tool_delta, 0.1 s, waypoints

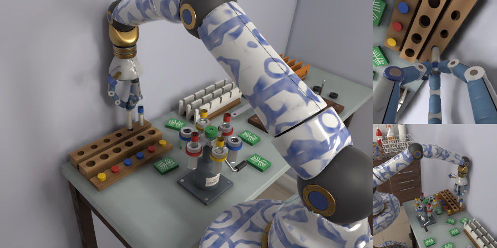R -141 517 814, 0 100 0, -70 0 71, 12, tips 0 -13 146, 12 7 146, -13 8 146. Base. Camera 653, 3 58 81, 100 -5 0

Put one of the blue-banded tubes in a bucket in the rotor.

R494474416500500500488t500507497i490494495m510493495 B501501500
